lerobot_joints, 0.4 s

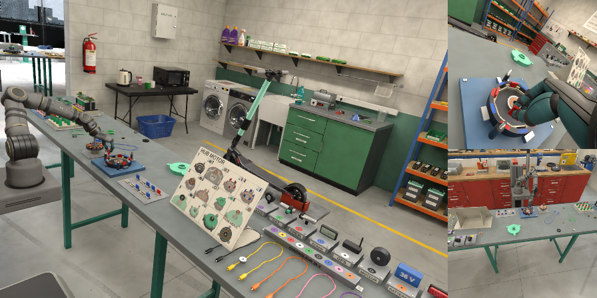R joints -90 52 -76 113 19 32 73, 497 115 87, 22 5 -97, 59 -80 9, 0, tips 12 33 104, 19 45 106, 5 45 105. Torso joints 554. Base. Camera -276 -1400 773, 70 62 -34, 69 -70 15
{"j1.pos": -89.9, "j2.pos": 52.1, "j3.pos": -76.5, "j4.pos": 113.1, "j5.pos": 18.6, "j6.pos": 31.9, "j7.pos": 73.2, "grip.pos": 0, "thumb_x.pos": 12.3, "thumb_y.pos": 32.7, "thumb_z.pos": 104.2, "index_x.pos": 18.6, "index_y.pos": 45.1, "index_z.pos": 105.8, "middle_x.pos": 4.7, "middle_y.pos": 45.0, "middle_z.pos": 104.8, "t1.pos": 553.6, "forward.pos": 0.0, "left.pos": 0.0, "turn_left.pos": 0.0}

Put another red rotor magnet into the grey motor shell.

{"j1.pos": -88.9, "j2.pos": 53.7, "j3.pos": -74.3, "j4.pos": 112.9, "j5.pos": 19.7, "j6.pos": 30.9, "j7.pos": 74.3, "grip.pos": 0, "thumb_x.pos": 14.9, "thumb_y.pos": 52.4, "thumb_z.pos": 95.8, "index_x.pos": 16.8, "index_y.pos": 33.1, "index_z.pos": 100.8, "middle_x.pos": 4.3, "middle_y.pos": 35.4, "middle_z.pos": 99.8, "t1.pos": 553.6, "forward.pos": 0.0, "left.pos": 0.0, "turn_left.pos": 0.0}
